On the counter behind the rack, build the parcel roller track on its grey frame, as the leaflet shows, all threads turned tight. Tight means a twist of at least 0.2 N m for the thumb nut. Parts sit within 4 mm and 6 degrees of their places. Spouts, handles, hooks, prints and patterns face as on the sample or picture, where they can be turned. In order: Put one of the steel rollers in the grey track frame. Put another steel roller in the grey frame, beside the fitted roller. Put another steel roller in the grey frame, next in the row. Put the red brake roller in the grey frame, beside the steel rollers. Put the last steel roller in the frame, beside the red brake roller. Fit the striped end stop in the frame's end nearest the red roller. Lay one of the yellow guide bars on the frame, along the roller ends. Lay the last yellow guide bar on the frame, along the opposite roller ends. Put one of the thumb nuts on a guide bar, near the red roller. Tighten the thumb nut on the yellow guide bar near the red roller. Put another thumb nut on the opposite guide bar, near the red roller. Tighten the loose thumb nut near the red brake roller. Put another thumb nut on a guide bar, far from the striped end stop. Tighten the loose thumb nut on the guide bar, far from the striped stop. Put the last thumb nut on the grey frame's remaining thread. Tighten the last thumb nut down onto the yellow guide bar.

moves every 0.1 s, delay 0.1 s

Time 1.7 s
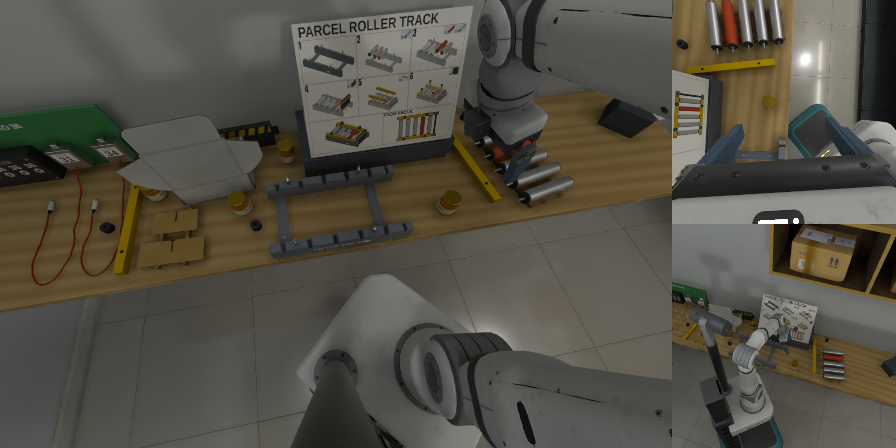C566 R570591326536593504530493405110e551509233 E538565

hold
B500500496
B500500484
B500500467
R501500500 B500500448
B499500431
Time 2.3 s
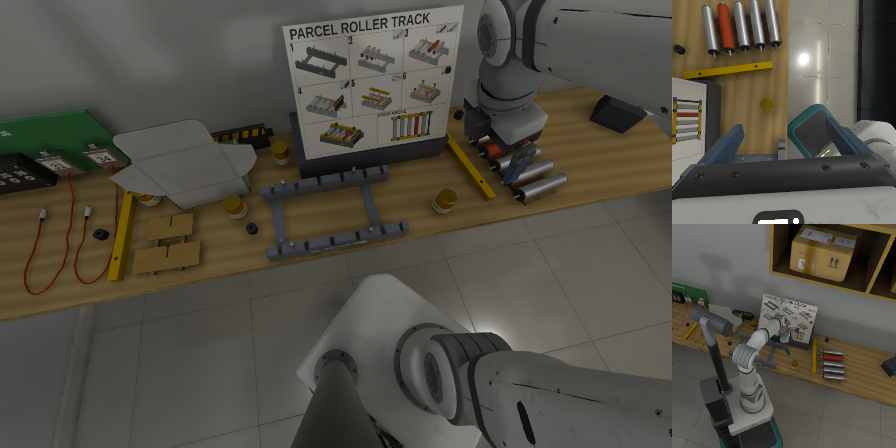C566 R570591326536593504530493405110e551509233 E538565

R501500500 B499500417
B499500406
R501500499 B499500399
B499500399
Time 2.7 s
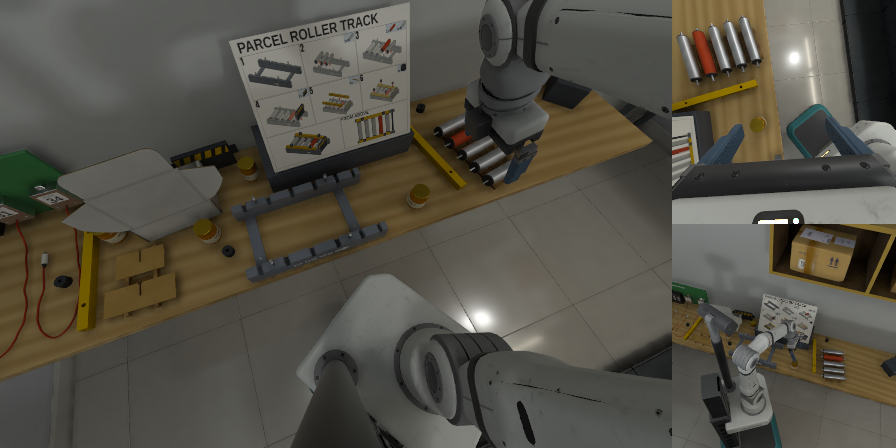C566 R570591326536593504530493405110e551509234 E538565

B500500405
B501500416
B500501430
B500501447
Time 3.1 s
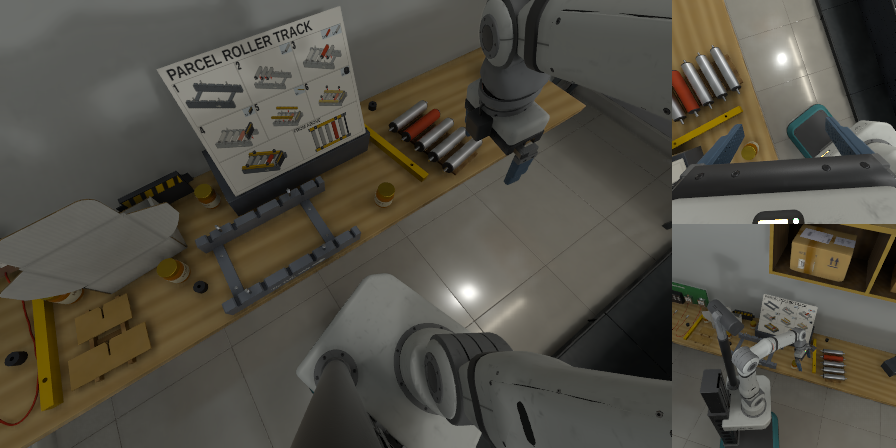C566 R570591325536593504530493405110e550509233 E538565

R498500500
B505500481
B513500488
R499500502 B522500492
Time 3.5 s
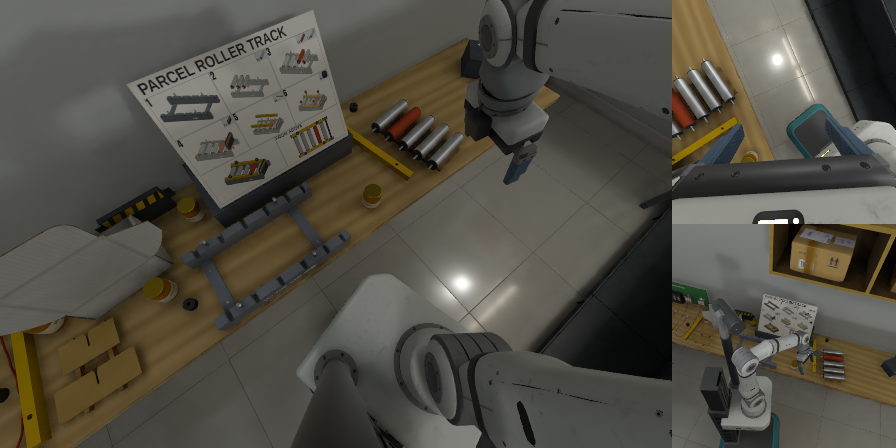C565 R570590326536593504530493405110e551509233 E538565

B530500494
B538500495
B544500495
B547500496
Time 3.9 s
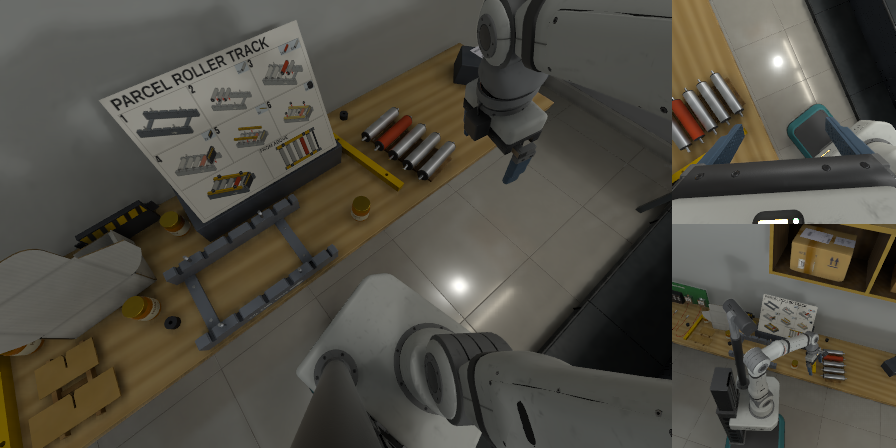C565 R570590326536593504530493405110e550509232 E538565

B550500496
B551499496
B549499496
B546499497
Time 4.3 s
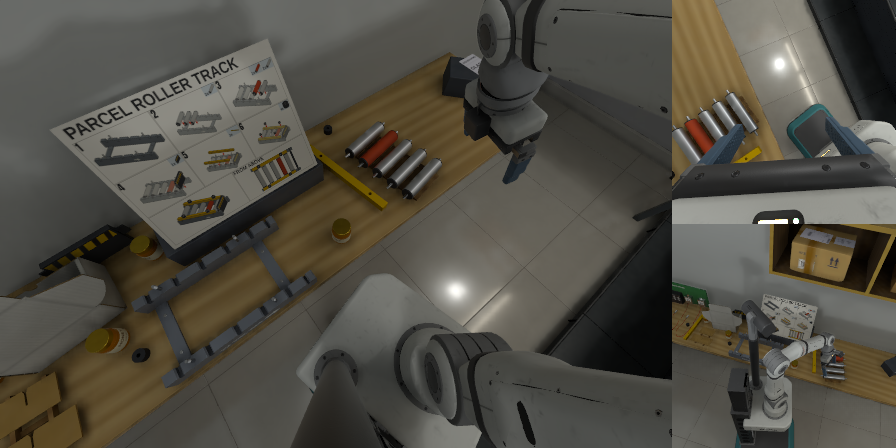C566 R570591326536593504530493405110e549509231 E538565

B542499498
R500500499 B536499498
B528499499
B519499500
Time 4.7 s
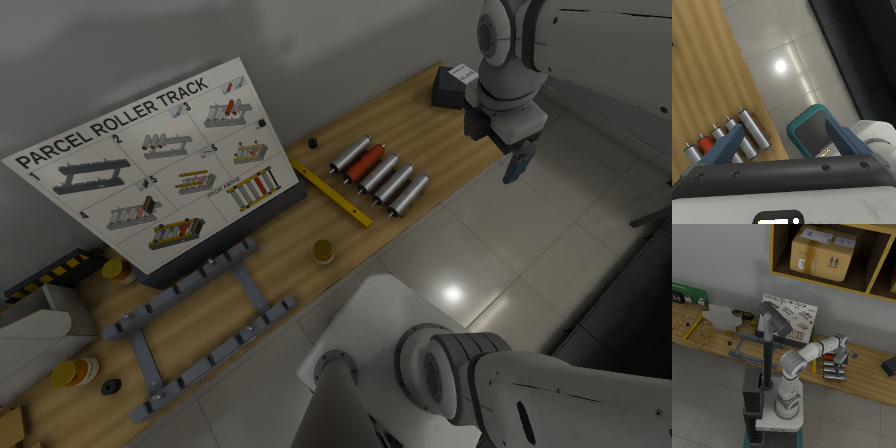C566 R570591325536593504530492405110e551509233 E538565

B510499501
hold
hold
B501499501
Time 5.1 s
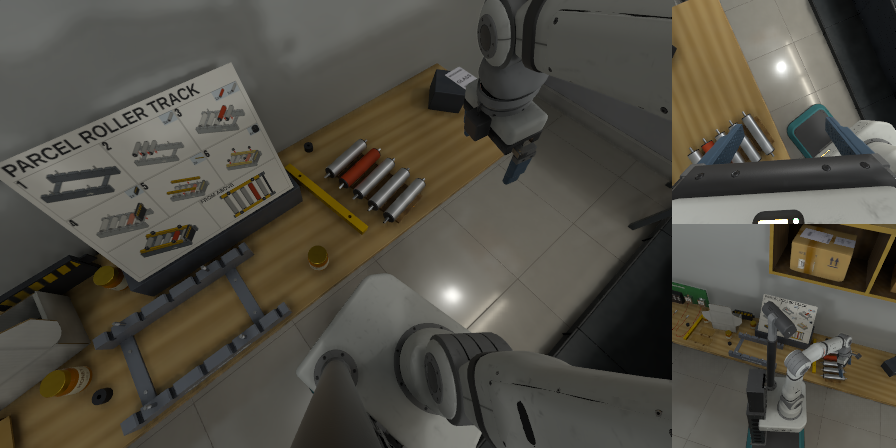C566 R570591325536593504530493405110e551509233 E538565

B503499501
B504499501
B504499501
B505499501
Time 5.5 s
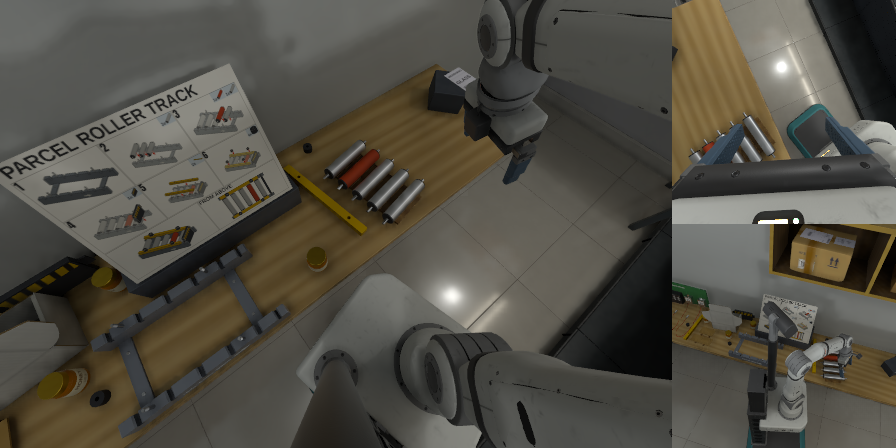C566 R570591325536593504530493405110e551509233 E538565

B506499501
B507499501
B507499501
B508499501
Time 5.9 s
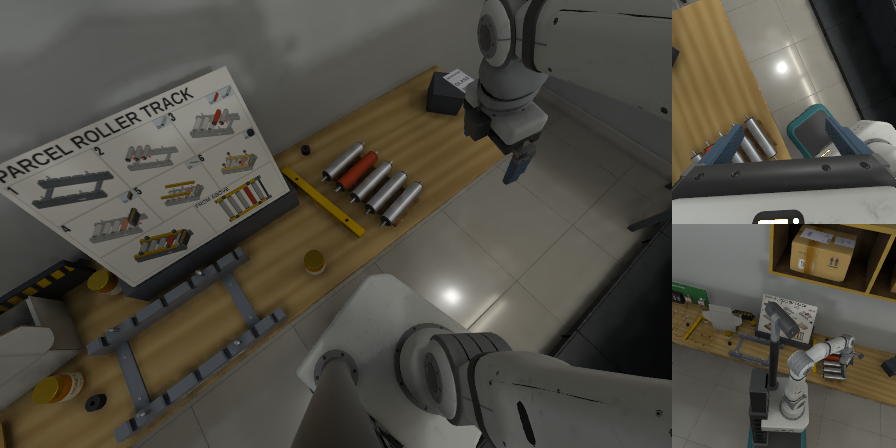C566 R570591326536593504530493405110e551509233 E538565

B509499501
B509499501
B510499501
B510499501
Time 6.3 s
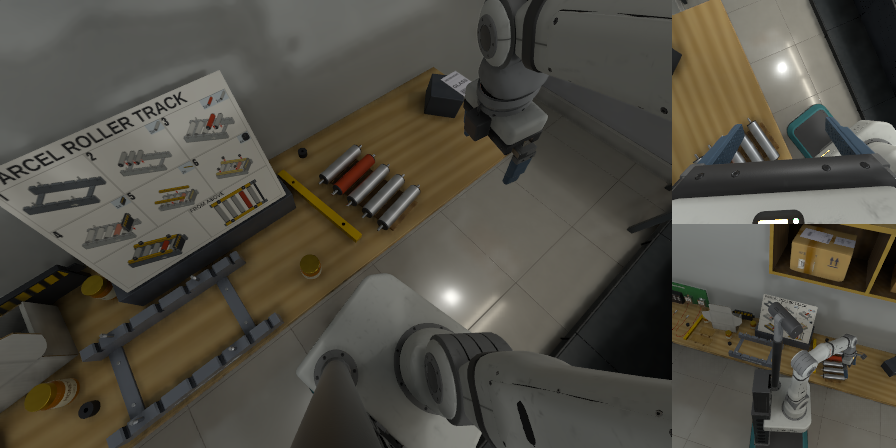C566 R570591326536593504530493405110e551509233 E538565

B510499501
B511499501
B511499501
B511499501
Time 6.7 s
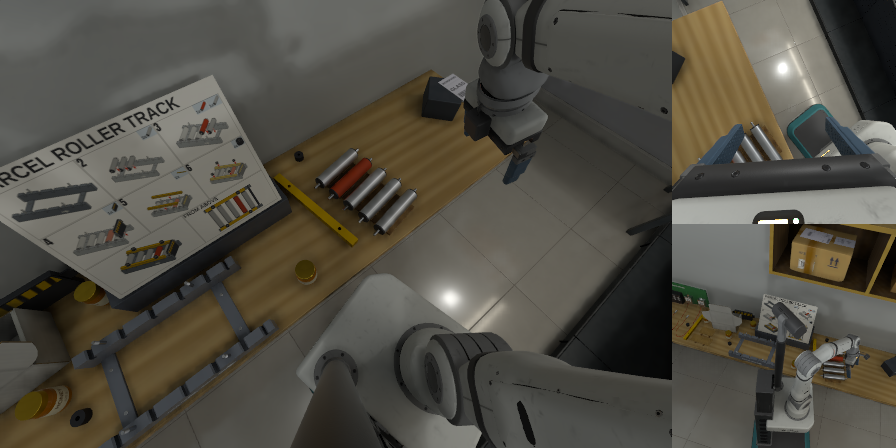C566 R570591326536593504530493405110e551509233 E538565

B511499501
B510499501
B510499501
B510499501
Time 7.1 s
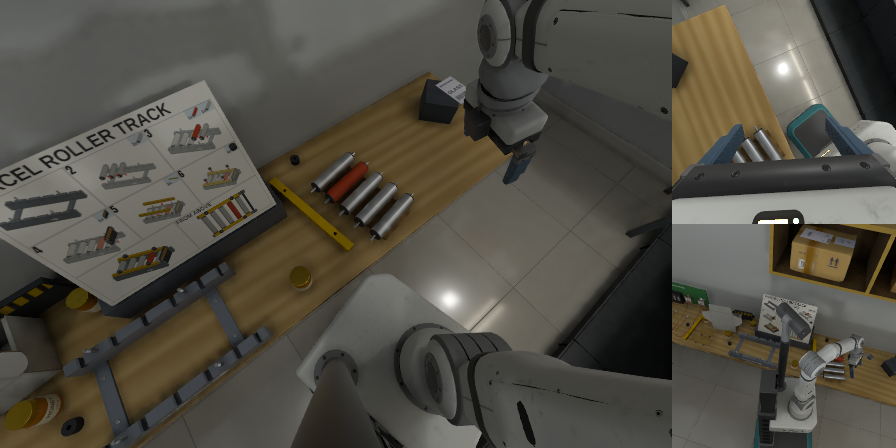C566 R570591325536593504530493405110e551509233 E538565

B510499501
B509499501
B508499501
B508499501
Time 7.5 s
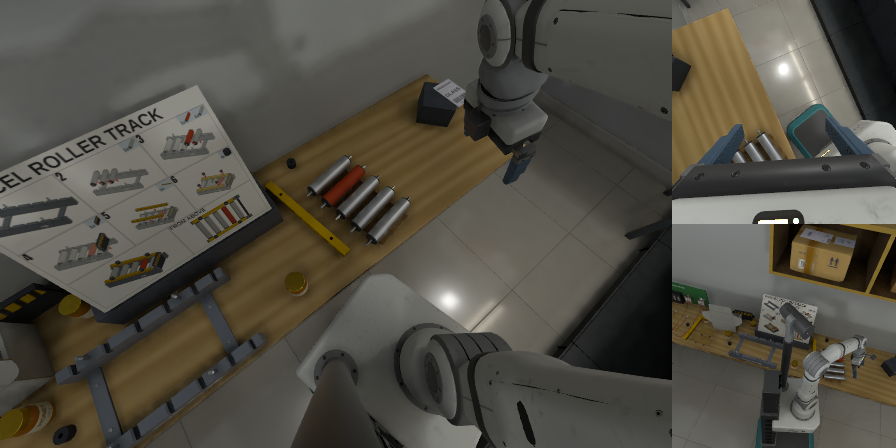C566 R570591325536593504530493405110e551509233 E538565

B508499501
B507499501
B505499501
B505499501
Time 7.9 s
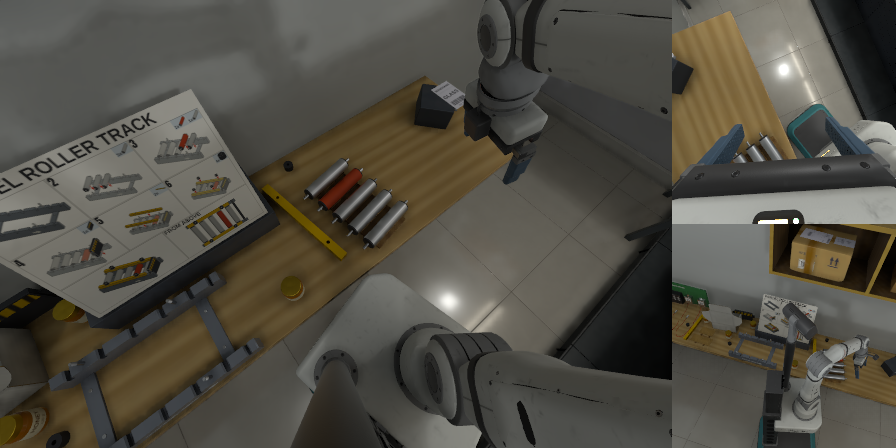C566 R570591325536593504530493405110e551509233 E538565

B504499501
B503499501
B502499501
hold
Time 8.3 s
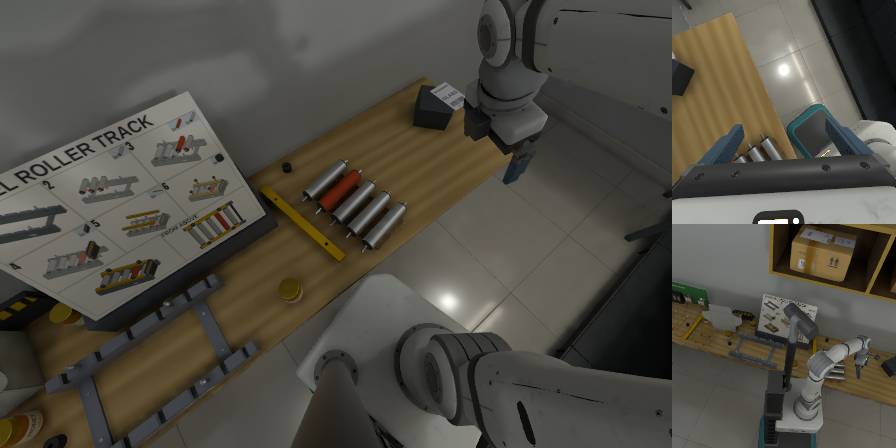C566 R570591325536593504530493405110e551509233 E538565

B501499501
hold
hold
hold
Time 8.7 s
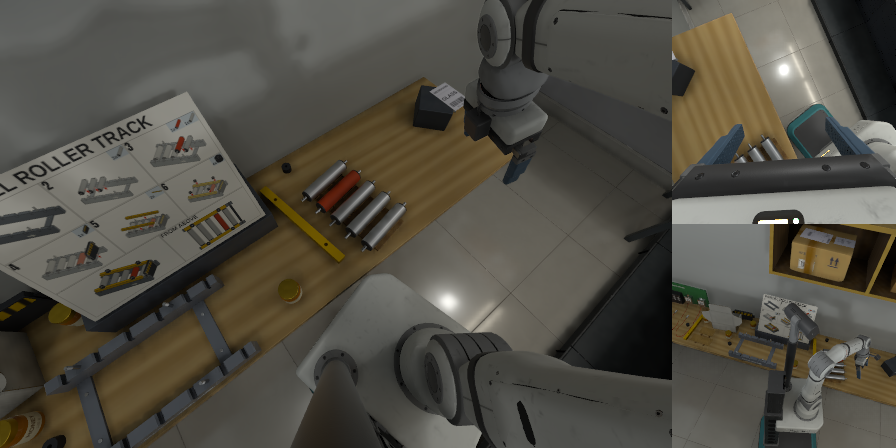C566 R570591325536593504530493405110e551509233 E538565

hold
hold
B500500500
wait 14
B499500500
B493500500
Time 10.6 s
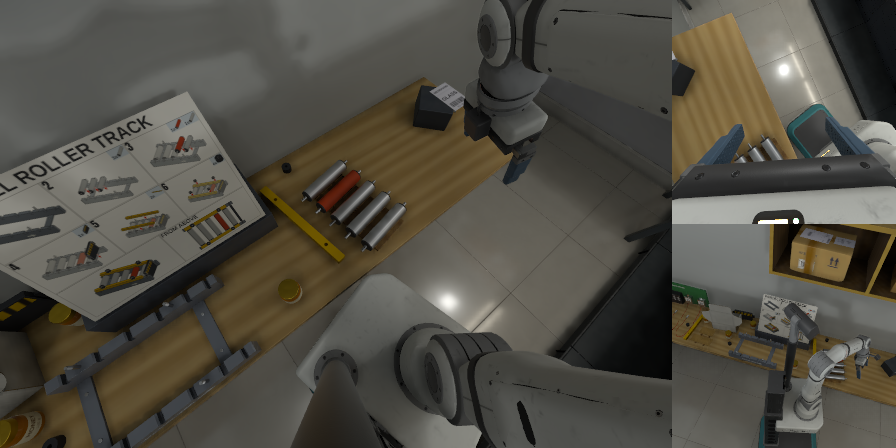C566 R570591325536593504530493405110e551509233 E538565

B481500500
B470500499
B463501497
B462501497
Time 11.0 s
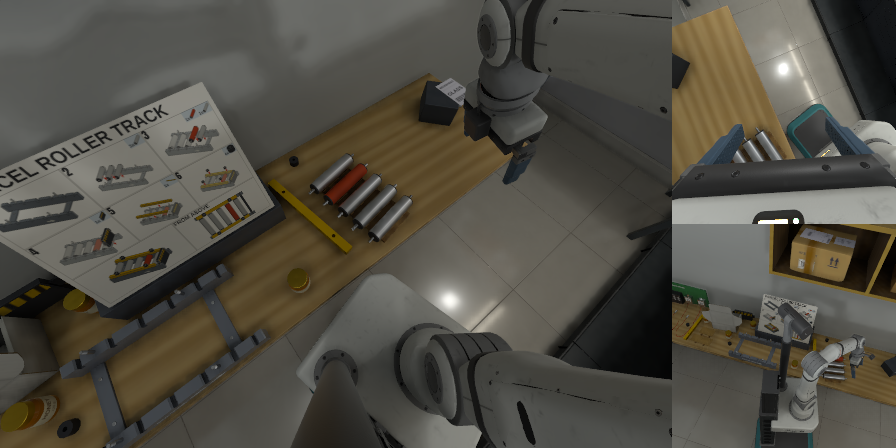C566 R570591325536593504530492405110e551509233 E538565

B465501497
B472501497
B484501497
B495501499
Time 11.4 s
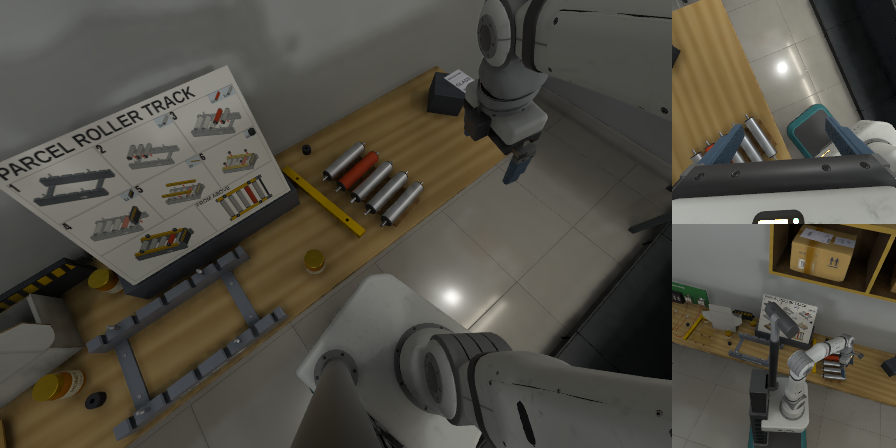C565 R570590326536593504530493405110e552509235 E538565

B498501505
B497501514
B496501527
B496501541
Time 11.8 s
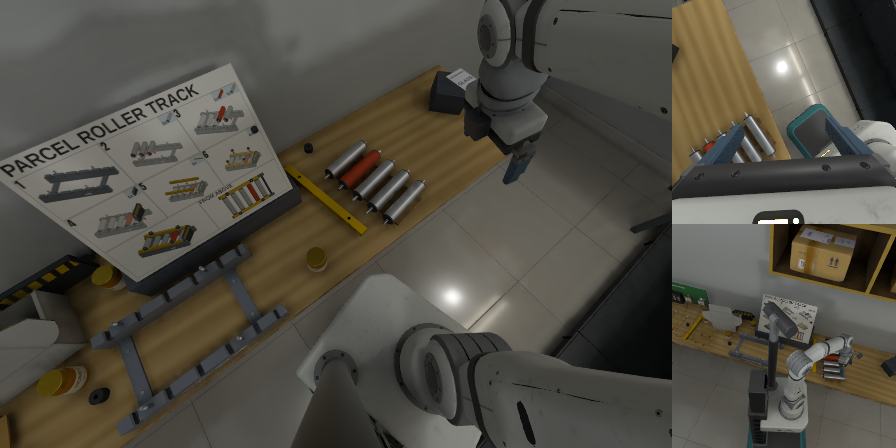C566 R570591326536593504530493405110e551509234 E538565

R499500501 B495501553
B494500563
B493500572
B491500581
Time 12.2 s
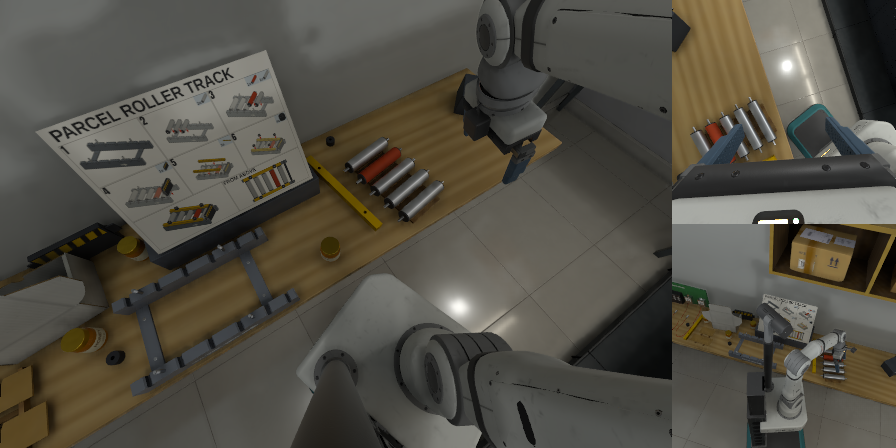C566 R570591326536593504530493405110e552509234 E538565

B490500589
R499500499 B490500597
B490501604
B488499610
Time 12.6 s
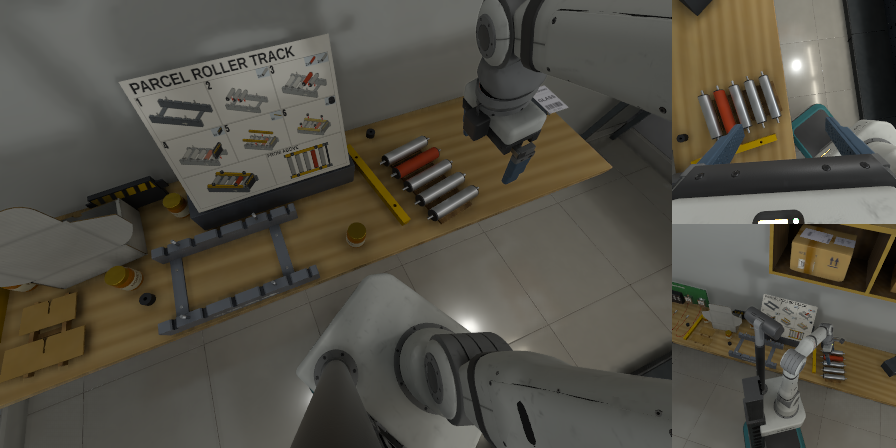C565 R569591326536593504530493405110e551509234 E538565

R500499498500499500500 B487498614
B489501615
B487499616
B484495613
